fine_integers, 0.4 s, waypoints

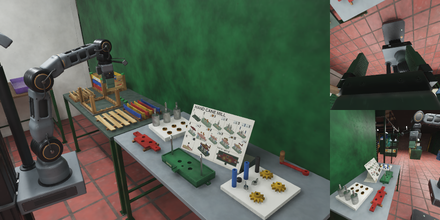R 412 121 530, 0 0 -100, 0 -100 0, 94. Base. Camera 160 -1181 918, 36 84 -40, 90 -42 -7
41240,12107,53003,31410,-5,0,9400,0,0,0

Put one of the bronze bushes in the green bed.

41262,12088,52996,31416,-6,0,9400,8,2,2040
